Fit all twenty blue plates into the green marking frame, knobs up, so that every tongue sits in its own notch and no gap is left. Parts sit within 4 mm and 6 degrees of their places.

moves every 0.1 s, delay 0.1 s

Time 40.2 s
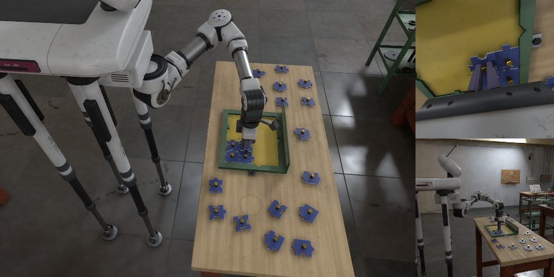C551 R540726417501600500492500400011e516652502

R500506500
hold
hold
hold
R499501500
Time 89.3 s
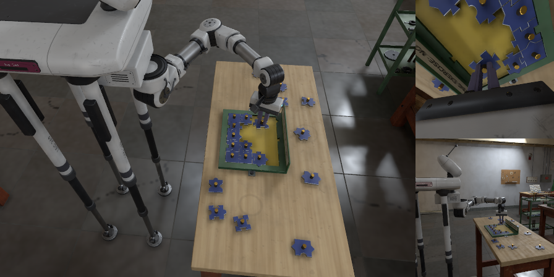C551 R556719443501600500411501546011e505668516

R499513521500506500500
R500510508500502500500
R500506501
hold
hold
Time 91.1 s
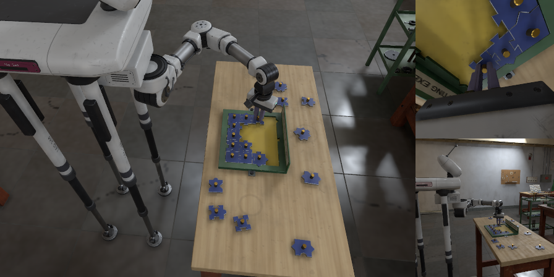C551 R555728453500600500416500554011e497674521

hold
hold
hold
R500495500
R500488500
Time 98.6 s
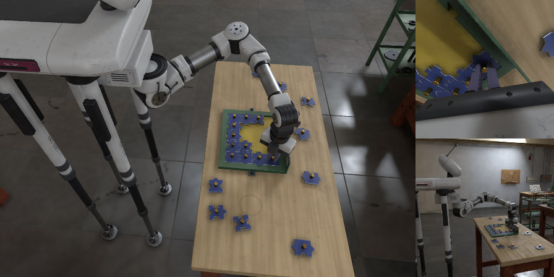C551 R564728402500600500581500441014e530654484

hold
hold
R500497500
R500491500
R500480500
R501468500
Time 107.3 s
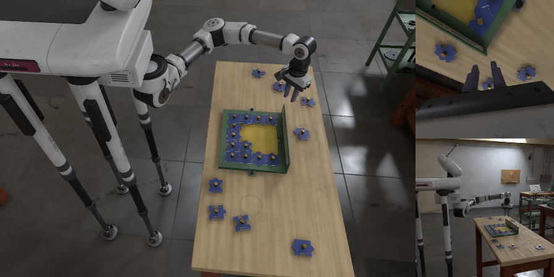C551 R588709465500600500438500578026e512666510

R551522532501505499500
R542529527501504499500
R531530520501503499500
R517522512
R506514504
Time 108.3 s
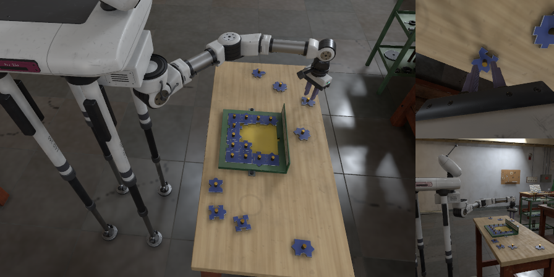C551 R613724482500600500444500583026e525673498

R500507500
R500512500
R500513500
R500511500500500500474
R500506500
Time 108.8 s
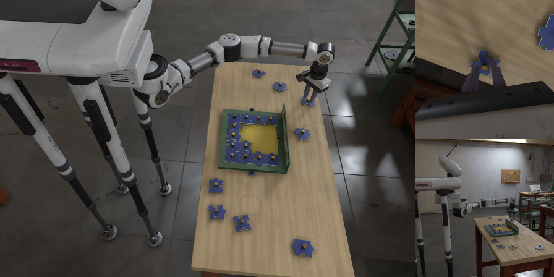C551 R613728482500600500444500583026e524675498

hold
hold
hold
hold
R500499500
R499493499
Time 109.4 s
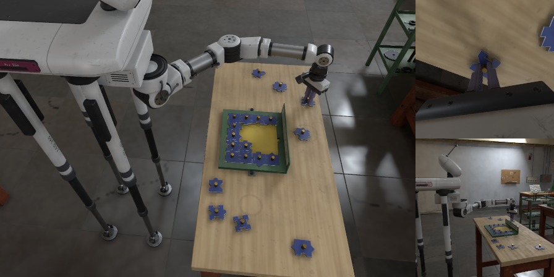C551 R613729482500600500444499583011e525675498

R497484497500498500500
R486471490500490500500
R473460481500482500500
R460457472500473500500
R451460465500467500500
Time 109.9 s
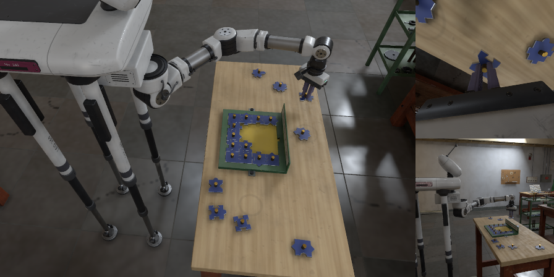C551 R605716476500600501429500570011e521670502

R446472462499464501500
R445486462499463501500e479492517
R445495462499463501500e482495514
R446499462499463501500e486495510
R446504462500463501500e488491507
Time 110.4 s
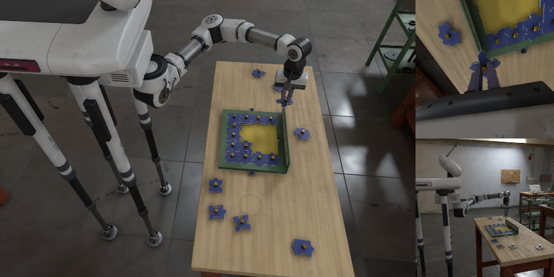C551 R576706455501600501401501510011e509662512

R446509461500464500500e491492505
R445520461499464500500e494495503
R447529463499464501500
R455533468499469501500
R466531475499477500500
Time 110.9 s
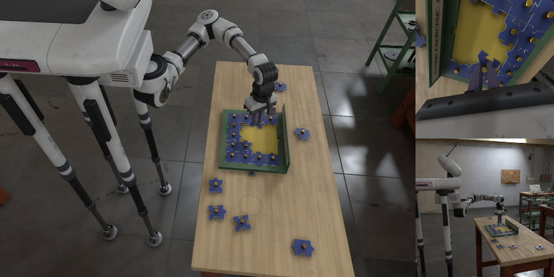C551 R548716435501600501415501447011e505658514

R480523486499487500500
R492514494499495501500
R498506498
R500501500500499500500
hold
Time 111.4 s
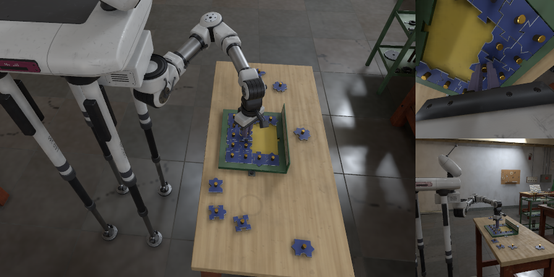C551 R541725429500600500426500433011e507660513

hold
R500502500
R500504501
R500505501500499500500
R500505500
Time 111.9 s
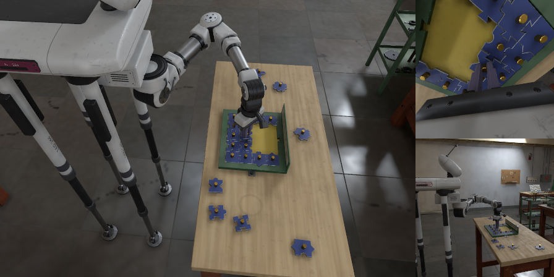C551 R541726430501600500426501432011e507660513

R499505500
R499505500
hold
hold
R500501499500500500515
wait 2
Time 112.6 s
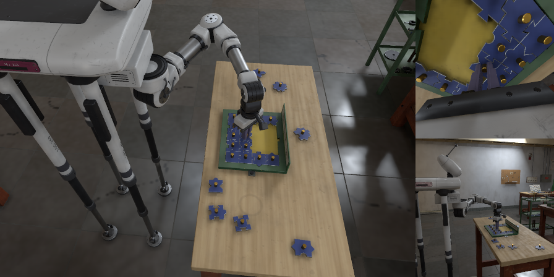C551 R541728429501600500427501432011e507661513

hold
hold
hold
R500499500
R500493500
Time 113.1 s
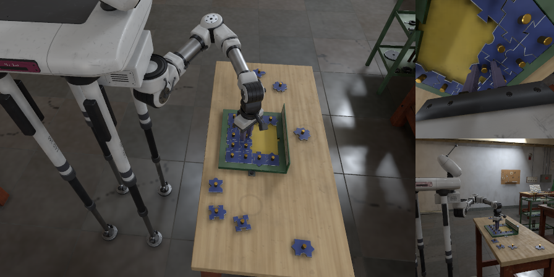C551 R541728429501600500427501432026e508661513

R500486500
R498482498500502500500
R496483494500505500500
R489490480500513500500
R481497465500522500500
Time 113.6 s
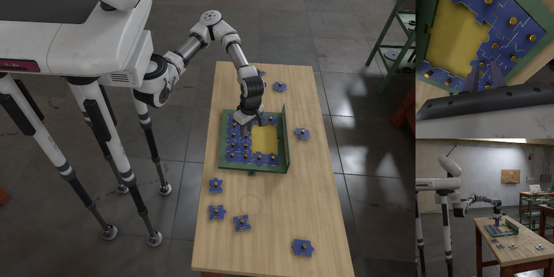C551 R540721427501600500423501436026e507658512

R474500454500529500500
R470500447500534500500
R468500444500536500500
R468500444500536500500
R469500445500535500500
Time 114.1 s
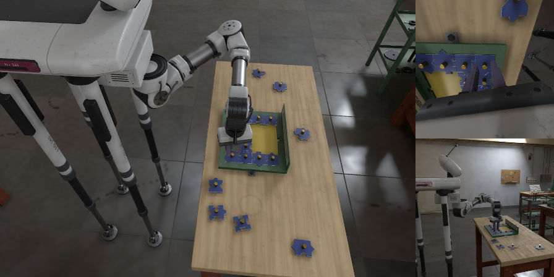C551 R525720400501600500400501491026e526657493

R470500447500534500500e529504436
R474502455500529500500
R481504466499522501500
R489507481499512501500
R496509493
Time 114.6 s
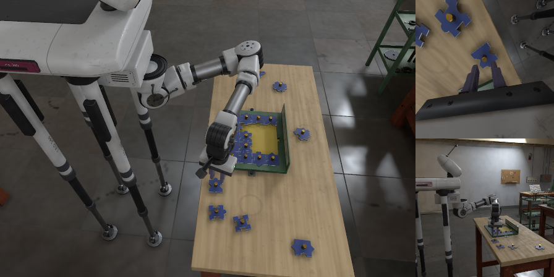C551 R511722376501600500409501542026e540659462

R500506499500501500500
hold
hold
R500507500
R500513500
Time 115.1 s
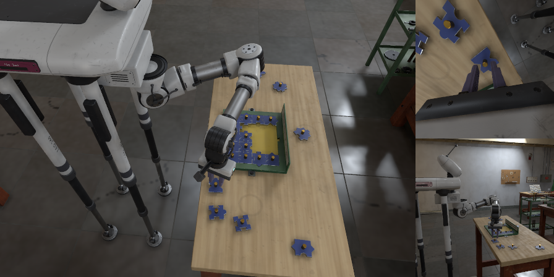C551 R511724375501600500410501544026e540660460

R500513500
R500510500499500500474
R500506500
hold
hold
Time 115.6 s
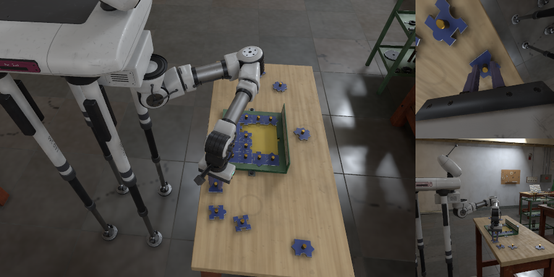C551 R511729375501600499410501544016e541663460

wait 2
R500499500
R500493501500499500500
R503485502500497500500
R514473510500489500500
R526465519501479500500
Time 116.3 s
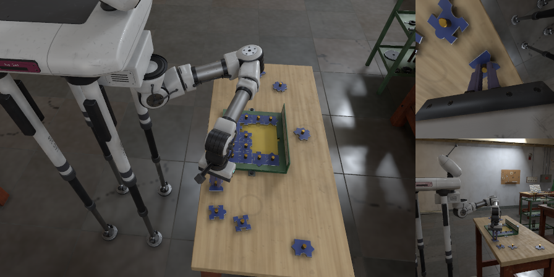C551 R512726375501600499409501542011e540661461

R539472528500469500500
R548486534500462500500
R553495537500459500500
R553499538501458500500e482499536
R553500538501458500500
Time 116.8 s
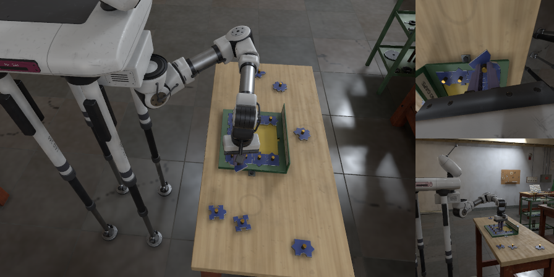C551 R533715391500600500401500484011e532655481

R552500537500459499500
R550502536500460499500
R545505532500464499500
R532514522501475499500
R517521512501486499500
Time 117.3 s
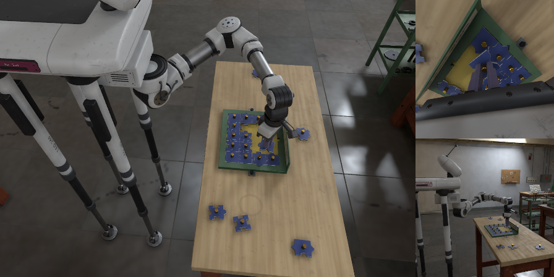C551 R560716411500600500439500420011e524654494

R507520504
R502513501500499500500
hold
R499501499
hold
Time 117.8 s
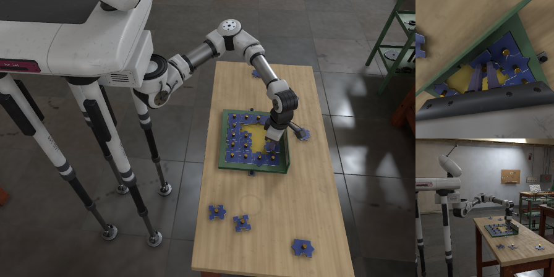C551 R565724415501600501450501413011e524658495

hold
R500501500
R500503500
R500505500
R500506500
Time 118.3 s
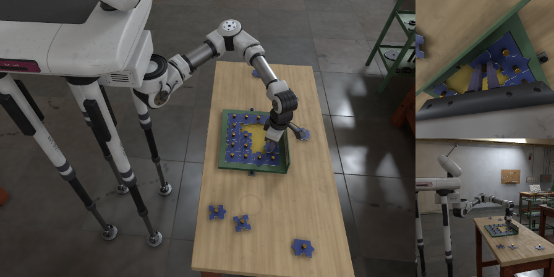C551 R565725415501600501450501413011e524658495

R499505500
R500506500
hold
hold
R500501500500500500515
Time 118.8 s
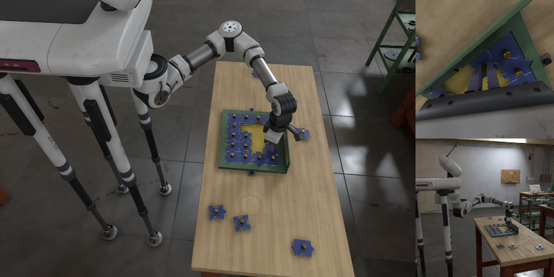C551 R565728415501600501450501413011e525659495

hold
hold
hold
R500499500
R500493500
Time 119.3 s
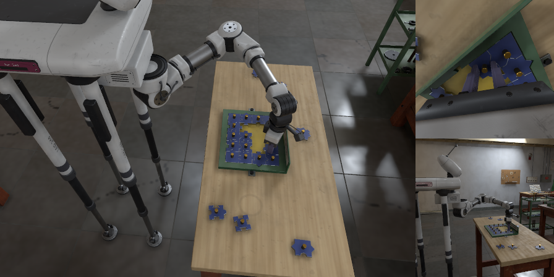C551 R565728415501600500450501413026e525659495

R500485499
R501473495500501500500
R502464487
R503466469500501500500
R506475452500502500500
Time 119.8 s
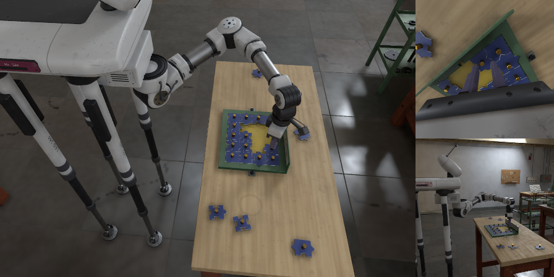C551 R565715410501600500449501414026e525654492

R507487442500503500500
R508496438500503500500
R508500437500503500500
R508501436500503500500
R508501436499503499500
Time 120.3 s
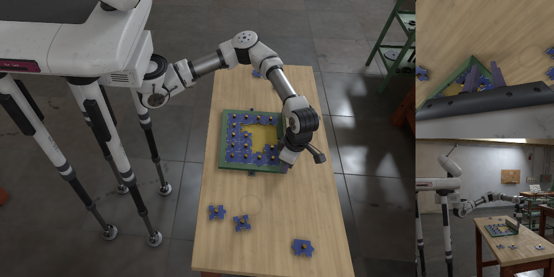C551 R569710378500600501445501417026e537651465

R508501436499503499500
R508500436500503499500
R508502437500503499500
R508509437499503499500
R509517439499503500500
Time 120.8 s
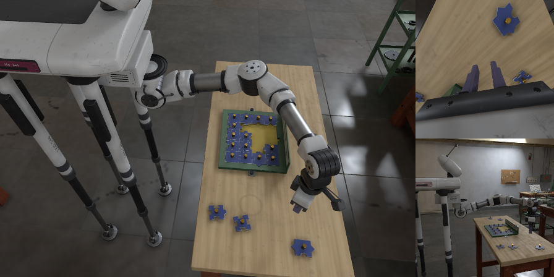C551 R574711343500600501440500420026e540655430

R507525448500502500500
R505530461500502499500
R504524479
R503515493
hold
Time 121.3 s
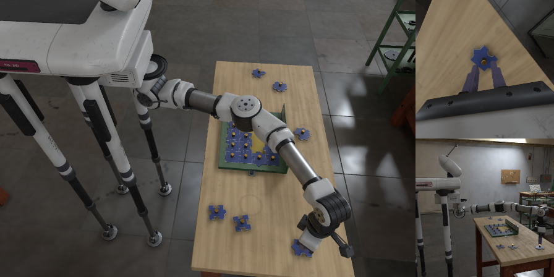C551 R576723322499600501437500422026e533666401

R501503500
hold
hold
R501507501
R501513500
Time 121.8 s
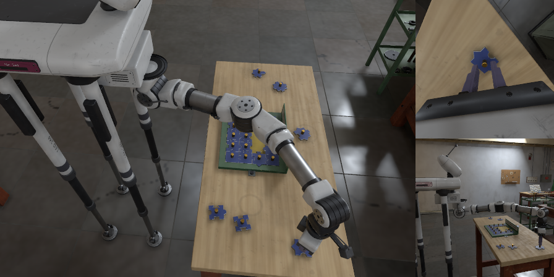C551 R577724322500600500437500422026e533667401

R501514500
R500510500500500500474
R500506500
hold
hold
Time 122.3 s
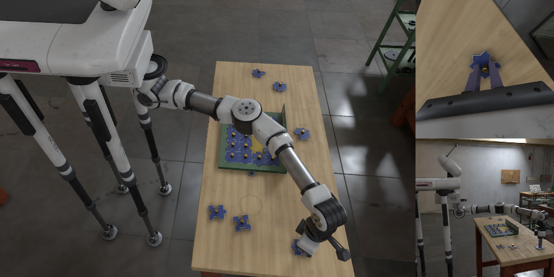C551 R577730322500600500437500422013e534669401

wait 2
R500499501
R500493502
R499483505500502500500
R498470518500507500500
R498459534500513500500
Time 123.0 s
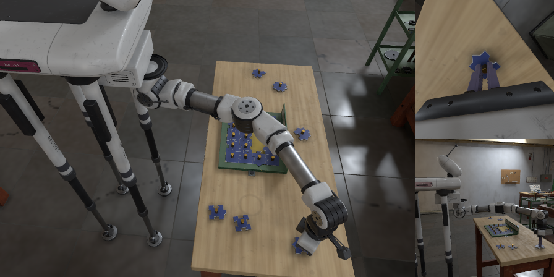C551 R577727323500600501436500423011e534668403

R497456551500519500500
R495459562500523500500
R494473567500525501500
R494487568501525501500
R495496568501525501500
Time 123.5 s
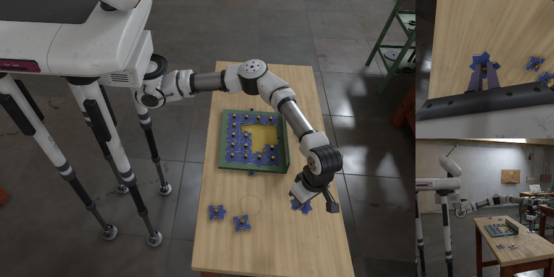C551 R575707351501600500413501450011e540654434

R495498567501525501500
R495499567500526501500
R495499568500526501500e487508563
R495500568500525501500
R495500567501525500500
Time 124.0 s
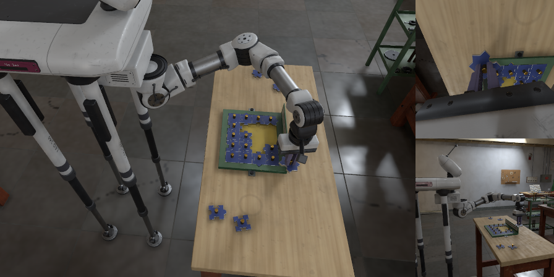C551 R571706387501600500400501495011e536655470

R495500567501526500500
R495500567500526500500
R495503567500525501500
R495508564501524501500
R496519551501519500500
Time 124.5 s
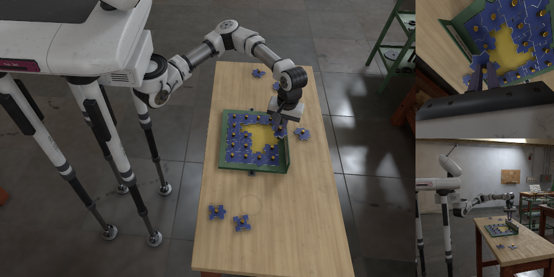C551 R568707427501600500411501545011e518662504

R497528535500513500500
R499533518500507500500
R500532506
R500523500
R500514499
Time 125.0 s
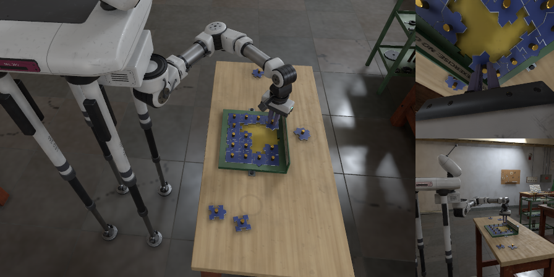C551 R567721440501600500420501560011e512670511

hold
R500501500
hold
hold
R499501500
R499503500
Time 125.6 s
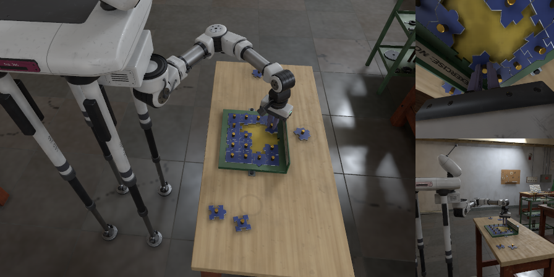C551 R567725440501600500420501559011e512672511

R500505500
R500506500
R500505499
R500504500
R500502500
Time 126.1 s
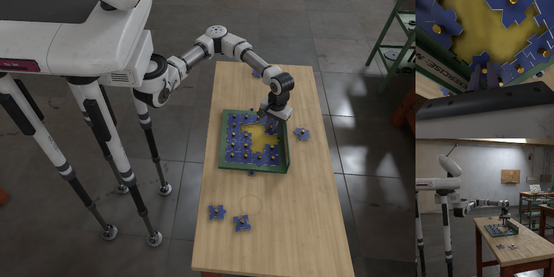C551 R567728439501600500420501559011e512673511

hold
hold
R500501500500500500515
hold
hold
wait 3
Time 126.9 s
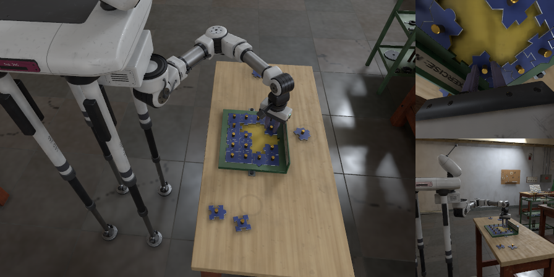C551 R567728439501600500420500559026e512673511

R500496500
R500489500
R501477504
R503465510
R507464524500501500500
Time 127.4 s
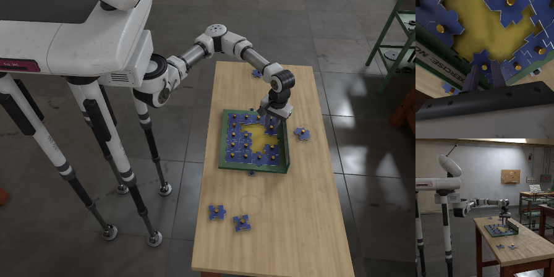C551 R567723440501600500420501559026e512671511

R513472542500503500500
R517483556500504501500
R519493562500504501500
R520499564500504500500
R520501564501504500500
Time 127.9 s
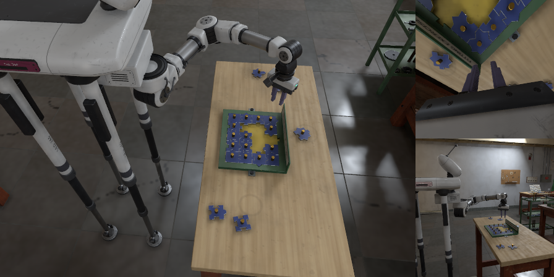C551 R574710464500600500423500564026e503666517

R520505564501504500500
R520511564501504499500
R518519558501504499500
R515527548501503500500
R510528533
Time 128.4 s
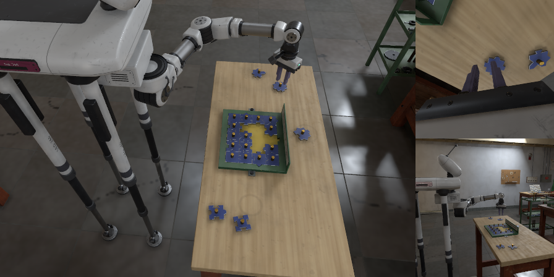C551 R583715498500600500428500569026e498669521

R505520515
R502511504500501499500
hold
hold
hold
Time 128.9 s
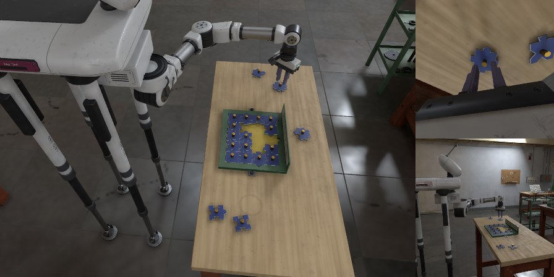C551 R586724507500600500429500571026e498674521

R500507499
R500513500e501509500
R500514500e500510501
R500511500500499500474e501506500
Re501504500
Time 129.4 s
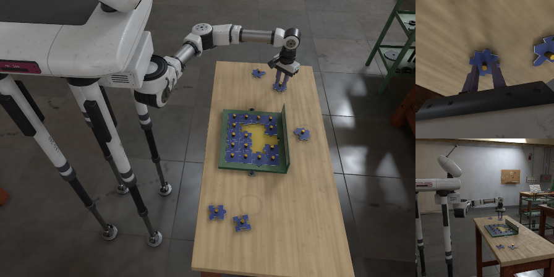C551 R586728507500600500429500571026e498677521

R500503500
hold
hold
hold
R500500500
R499495499
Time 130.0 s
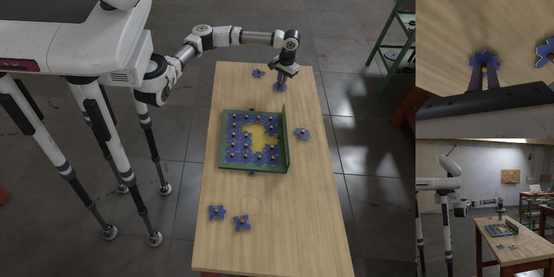C551 R586729507500600500429500570011e498678521

R499487498500498500500
R496475492500490500500
R491468483500481500500
R487475474500470500500
R484488468500462500500
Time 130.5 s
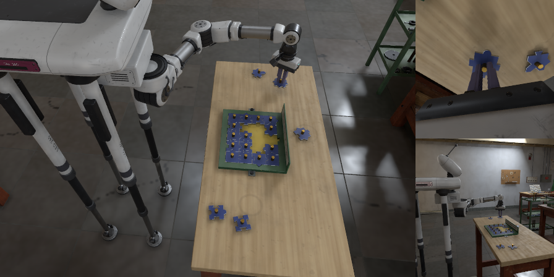C551 R583719502501600500416500554011e497673522

R483496464500458500500
R482499464500457500500
R481500464499457500500
R482500464499457500500
R482499464499457500500
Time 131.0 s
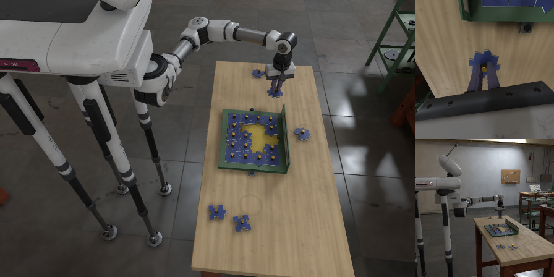C551 R574717482501600501402501478011e494670523

R482499463499457500500
R482499464499456500500
R482500464500456501500
R482500464500457501500
R482499464500457500500
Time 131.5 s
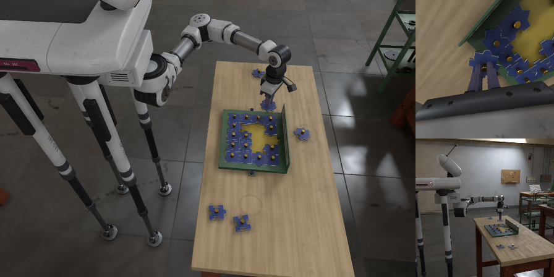C551 R565717462500600501449501414011e496666521

R482499464499457500500e509492493
R483500464499458500500e511491491
R484501469500463500500e511491491
R487502475500470500500
R492509485500481500500
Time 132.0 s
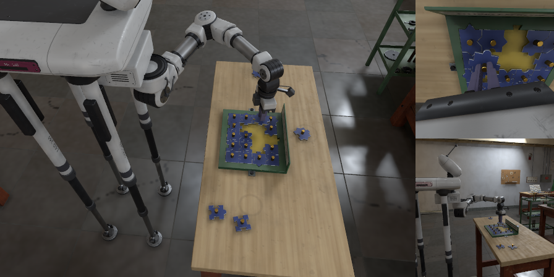C551 R556718444501600501521500402011e502661516

R497516493500491500500
R500516498
R500511500
R500505500
hold
